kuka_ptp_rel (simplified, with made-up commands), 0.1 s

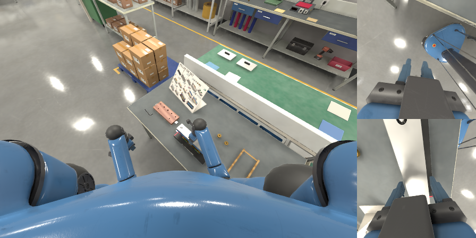R joints -18 -4 107 0 -102 153, 393 -112 129, 1 1 -100, -71 71 0, 69. L joints 20 -14 125 0 -111 -57, 324 304 179, 0 0 -100, -60 -80 0, 30. Torso joints 839. Base. Head 0 60. Camera 97 0 928, 50 0 -87, 0 -100 0

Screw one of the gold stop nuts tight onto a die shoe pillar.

R: PTP_REL {A1 0.08, A2 0.30, A3 0.96, A4 0.01, A5 -1.28, A6 -0.56}
R: GRIP(45.5)
